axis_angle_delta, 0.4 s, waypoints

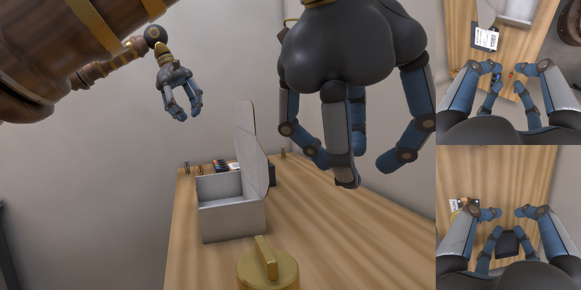R 687 -376 227, 31 12 -94, 45 -89 3, 45, tips 0 -32 179, 32 0 179, 0 32 179, -32 0 179. L 739 274 269, 20 -23 -95, -80 -60 -2, 45, tips 0 33 179, 32 0 179, 0 -32 179, -32 0 179. Base. Camera 404 -569 319, 45 87 -19, 87 -47 -11

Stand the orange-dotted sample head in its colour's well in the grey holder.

right position: 0.0 0.0 0.0; rotation: 0.69 -0.68 0.24 0.1; gripper: 4.6; thumb: 0.0 0.0 0.0; index: 0.1 0.0 0.0; middle: 0.0 0.1 0.0; ring: -0.1 0.0 0.0
left position: 0.7 -1.1 -0.5; rotation: -0.41 0.80 0.44 3.0; gripper: 4.5; thumb: 0.0 0.0 0.0; index: 0.1 0.0 0.1; middle: 0.0 -0.1 0.1; ring: -0.1 0.0 0.1
